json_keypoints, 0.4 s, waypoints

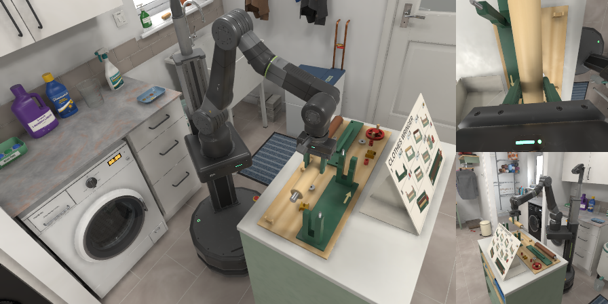R 520 227 209, 0 0 -100, -82 -57 0, 43. Base. Camera 1128 -175 937, -74 15 -66, 33 93 -15
{"arm": {"points": [520.3, 227.3, 328.8, 545.8, 244.8, 208.7, 494.4, 209.2, 208.9]}, "base": [0.0, 0.0, 0.000]}

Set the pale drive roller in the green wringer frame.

{"arm": {"points": [567.5, 263.2, 333.3, 589.1, 278.0, 213.3, 545.5, 248.5, 213.4]}, "base": [0.0, 0.3, -0.001]}
